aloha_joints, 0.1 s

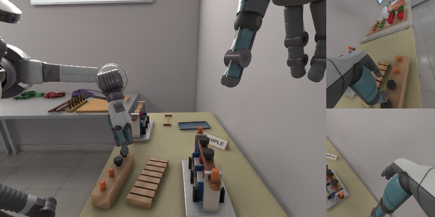R joints 23 110 19 91 105 -64 8, 679 -611 430, 0 0 -100, 100 0 0, 119, tips 21 -14 152, 30 130 154, 6 130 155. L joints 110 21 -86 120 69 -60 22, 505 -205 125, 0 0 -100, -19 98 0, 28, tips 22 -24 153, 22 -91 154, 8 -54 93. Torso joints 405. Base. Camera 446 -784 461, 35 88 -32, 93 -37 -2
[1.922, 0.374, -1.495, 2.099, 1.209, -1.055, 0.391, 0.24, 0.022, -0.024, 0.153, 0.022, -0.091, 0.154, 0.008, -0.054, 0.093, 0.405, 1.921, 0.333, 1.591, 1.841, -1.124, 0.145, 1.00, 0.021, -0.014, 0.152, 0.030, 0.130, 0.154, 0.006, 0.130, 0.155, 0.405, 0.000, 0.000, 0.000]

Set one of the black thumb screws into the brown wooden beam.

[1.905, 0.368, -1.507, 2.112, 1.176, -1.055, 0.412, 0.23, 0.022, -0.025, 0.153, 0.022, -0.091, 0.154, 0.008, -0.054, 0.094, 0.405, 1.921, 0.333, 1.591, 1.841, -1.124, 0.145, 1.00, 0.021, -0.014, 0.152, 0.030, 0.130, 0.154, 0.006, 0.130, 0.155, 0.405, 0.000, 0.000, 0.000]
